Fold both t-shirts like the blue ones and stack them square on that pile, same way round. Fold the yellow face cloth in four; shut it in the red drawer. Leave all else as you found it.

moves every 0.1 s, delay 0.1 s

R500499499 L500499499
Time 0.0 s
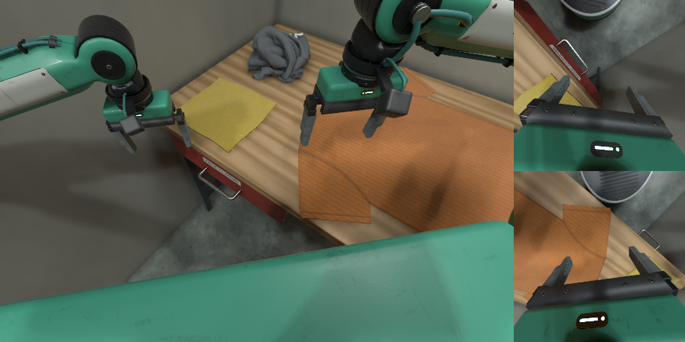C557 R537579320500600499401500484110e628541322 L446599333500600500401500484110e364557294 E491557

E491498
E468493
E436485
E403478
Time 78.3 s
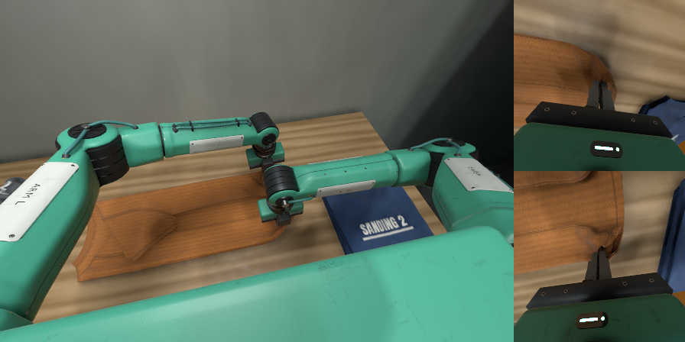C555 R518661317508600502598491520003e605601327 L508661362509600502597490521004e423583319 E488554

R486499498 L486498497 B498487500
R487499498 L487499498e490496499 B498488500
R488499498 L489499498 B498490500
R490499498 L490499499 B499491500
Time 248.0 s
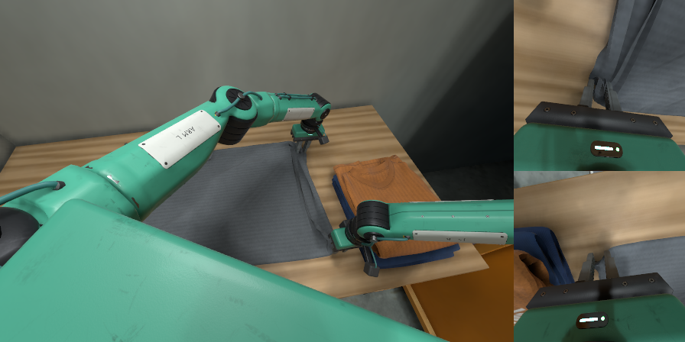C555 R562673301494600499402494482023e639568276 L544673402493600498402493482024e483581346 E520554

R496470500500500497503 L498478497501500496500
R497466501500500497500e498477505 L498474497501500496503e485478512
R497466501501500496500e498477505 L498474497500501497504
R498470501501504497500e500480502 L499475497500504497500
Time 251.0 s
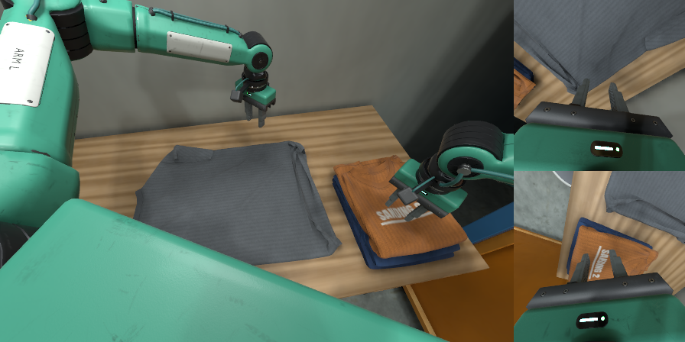C555 R584622309501600500435500576038e653541253 L499623387500600500423500564038e417538353 E520554

hold
hold
B500499503
B499498513
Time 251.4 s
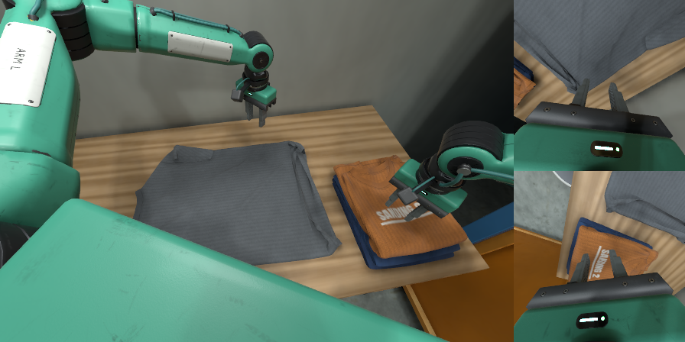C555 R584623309501600500435500576038e653541253 L499623388500600500423500563038e418538353 E520554

B497496527
B495495541
L498499498500500500500 B494493553
B493492561
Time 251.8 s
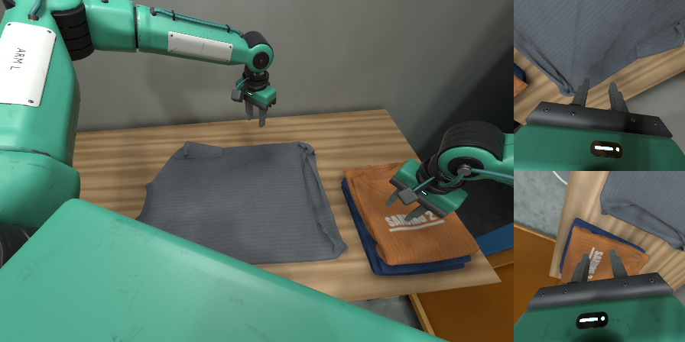C555 R584623309500600500435500576038e652541256 L499623388500600500423500563038e415538351 E520554

B493491568
B493490572
B493490570
B492490568
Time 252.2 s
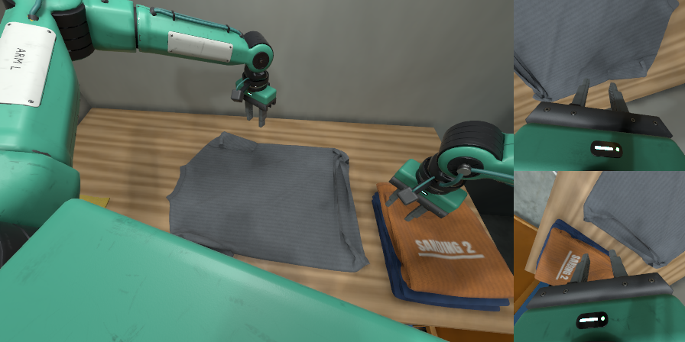C555 R584622309501600500435500576038e652541256 L499623388500600500423500563038e415539350 E520554

B493492562
B494493553
B496494541
B497496528
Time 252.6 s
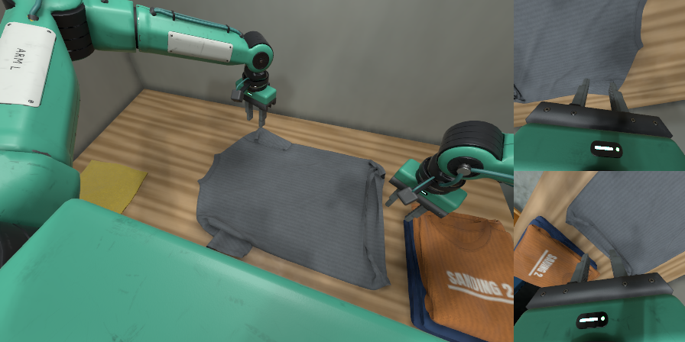C555 R584622309501600500435500576038e653541253 L499623388500600500423500564038e418539353 E520554

B499499514
hold
hold
hold
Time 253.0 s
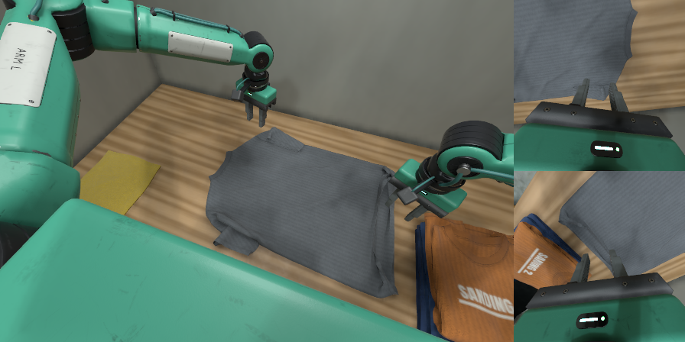C555 R584623309501600500435500576038e653541253 L499623388500600500423500564038e418539353 E520554

hold
E496500
E477500
E449500
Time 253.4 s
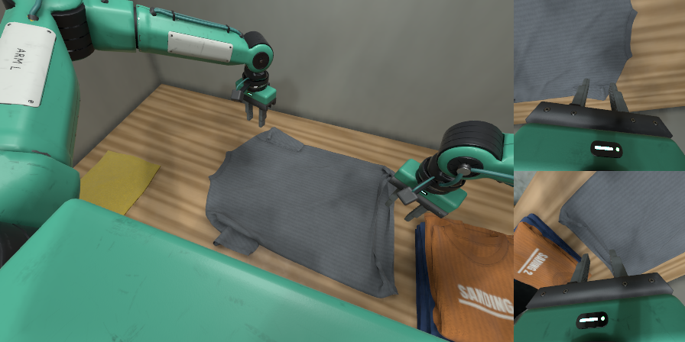C555 R584623309501600500435500576038e653541253 L499623388500600500423500563038e417539353 E520554

E428500
E427500
E449500
hold
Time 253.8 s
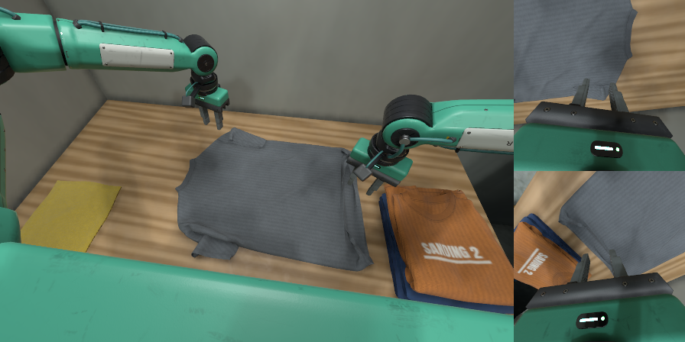C555 R562623328501600501418500557038e643541291 L460623382500600500409500542038e390538328 E505554

hold
hold
hold
hold
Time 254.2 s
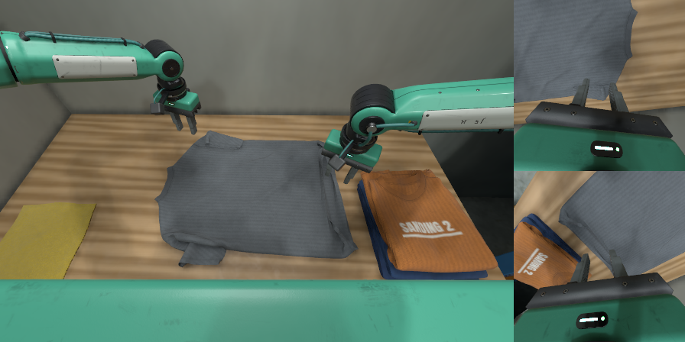C555 R553623333500600501413500549038e637541304 L446623378500600500406500533038e382538317 E500554

hold
R500503505500502500505
R499509512500505500519
R498517523500510500500
R498523532500514500514
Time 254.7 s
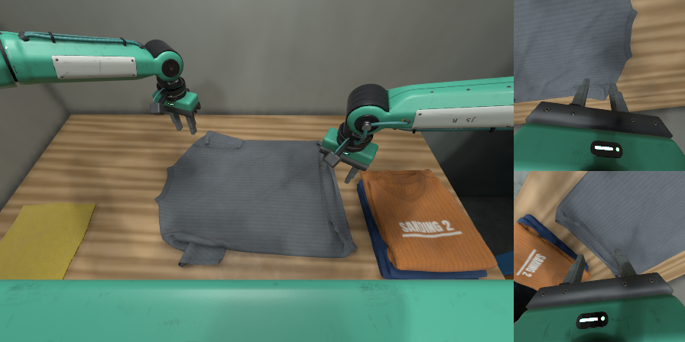C555 R553627339501600500417500556057e634543307 L446623378500600500406500533038e382539317 E500554

R498526537500516500500
R498528538501517500513e481513519
R498527537501518500500
R498526535501518500510
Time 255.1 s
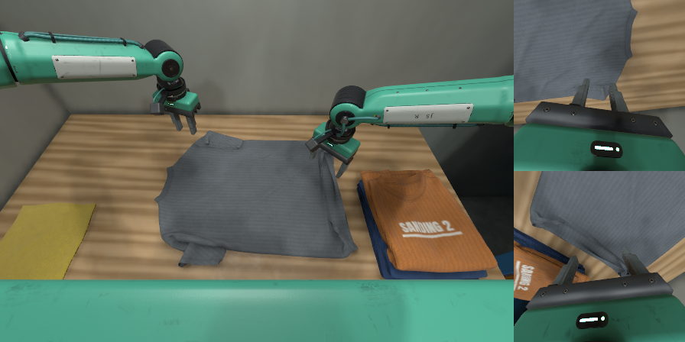C555 R552638353501600500432501573085e629548312 L446623377500600500406500533038e382539317 E500554

R499526532501518501500
R499525529501518501508
R499524526501518500500
R499523523501518500505
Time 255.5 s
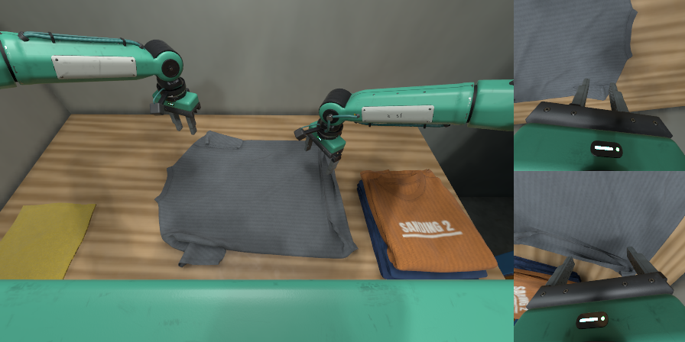C555 R551651369500600499457501590103e620557320 L446623377500600500406500533038e382538317 E500554

R499523520501518500500
R500522518501518500500
R500522514501518500500
R500521511501516500500e487513506
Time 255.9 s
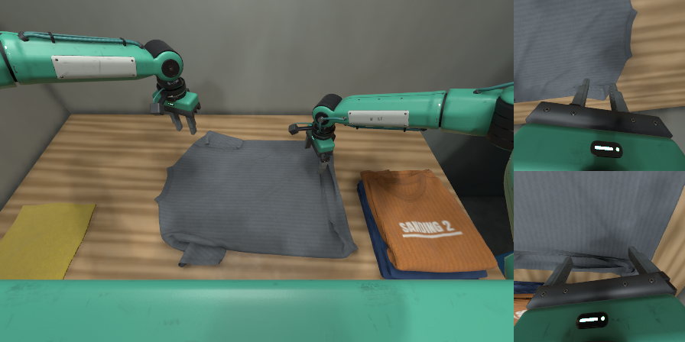C555 R551660377500600500481500598108e615562322 L446623377500600500406500533038e382538317 E500554

R500520508501511501500e487512506
R500521505500507501500
R502521504500504500500
R503520503501502500500
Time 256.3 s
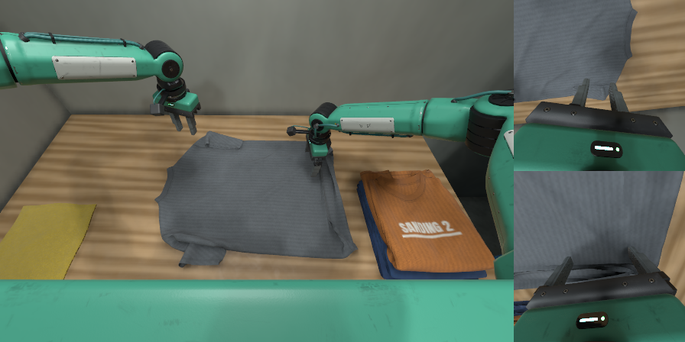C555 R551670380500600499496501600108e610568324 L446623377500600500406500533038e382539317 E500554

R504515503501501500500
R505509502500501500500
R508503501500501500500
R512500500
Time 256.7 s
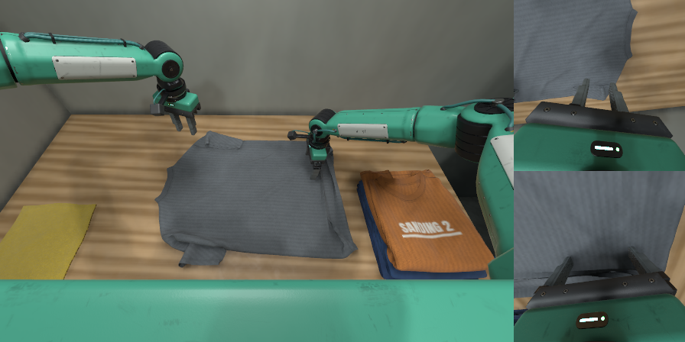C555 R554677382500600500499500600108e609573324 L446623377500600500406500533038e382539317 E500554

R518499500
R520499500
R520499500
R520499500
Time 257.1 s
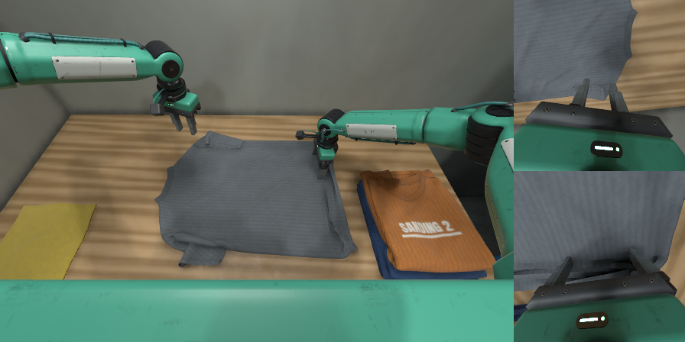C555 R561677382500600500499500600108e612573322 L446623377500600500406500533038e382539317 E500554

R520499501
R520499501
R520500500
R519500500
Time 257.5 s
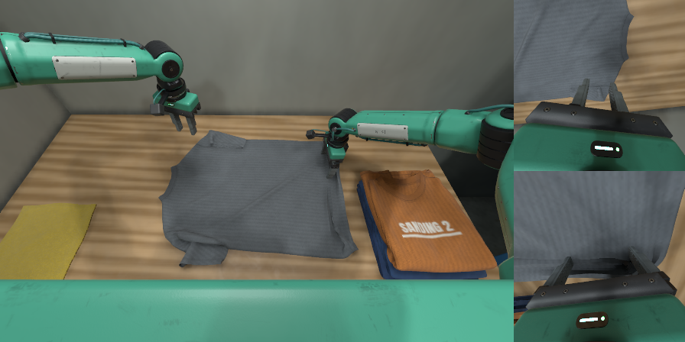C555 R570676383500600500499500600108e617573320 L446623377500600500406500533038e382539317 E500554

R517499500
R512498500
R507497499
R502495498
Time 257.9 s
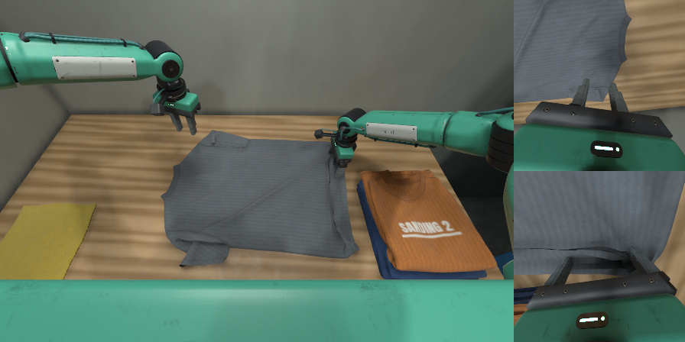C555 R576676384500600500499500600108e620572317 L446623377500600500406500533038e381539317 E500554

R500489495
R499484493
R498480492
R497480492
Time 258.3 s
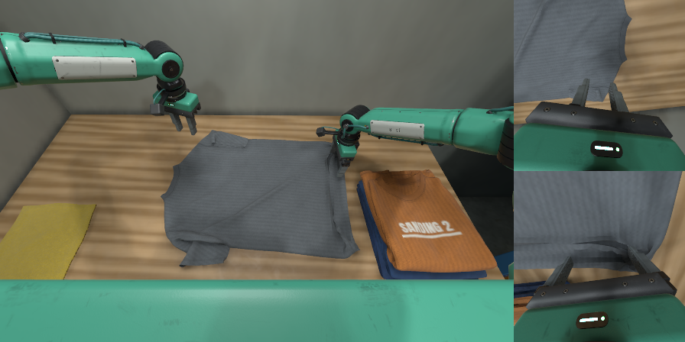C555 R576670381500600500499500600108e624569316 L446623377500600500406500533038e382539317 E500554

R496485494e501490501
R497490496
R499494498
hold
